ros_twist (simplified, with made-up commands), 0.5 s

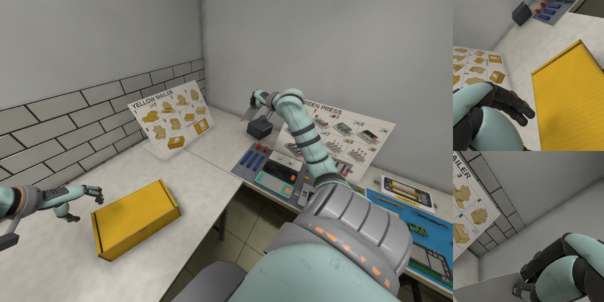R 457 -560 1134, 52 -28 -81, 82 -12 56, 0, tips 13 35 104, 17 44 105, 3 43 104. L 479 82 1012, 2 0 -100, -32 95 0, 45, tips 13 -10 104, 17 -68 105, 4 -68 105. Base. Head -42 40. Camera 93 -58 1432, 52 -51 -68, -67 -74 5

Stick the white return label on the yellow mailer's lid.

right_twist: {linear: {x: 0.044, y: 0.203, z: -0.002}, angular: {x: 0.10, y: 0.34, z: -0.08}}
right_gripper: {position: 0.000}
right_thumb: {thumb_x: 0.000, thumb_y: 0.000, thumb_z: 0.000}
right_index: {index_x: 0.000, index_y: 0.000, index_z: 0.000}
right_middle: {middle_x: 0.000, middle_y: 0.000, middle_z: 0.000}
left_twist: {linear: {x: 0.000, y: 0.000, z: 0.000}, angular: {x: 0.00, y: 0.00, z: 0.00}}
left_gripper: {position: 0.045}
left_thumb: {thumb_x: 0.000, thumb_y: 0.000, thumb_z: 0.000}
left_index: {index_x: 0.000, index_y: 0.000, index_z: 0.000}
left_middle: {middle_x: 0.000, middle_y: 0.000, middle_z: 0.000}
cmd_vel: {linear: {x: 0.000, y: 0.000}, angular: {z: 0.000}}
head: {pan: 0.00, tilt: 0.00}
